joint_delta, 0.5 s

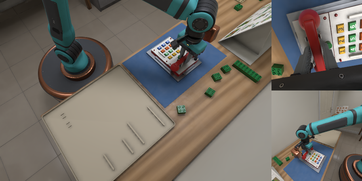R joints -16 13 93 0 73 -60, 758 195 67, 0 0 -100, -97 25 0, 26. Camera 846 -274 646, -27 33 -91, 81 59 -3

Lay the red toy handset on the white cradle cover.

R500492459500549500500
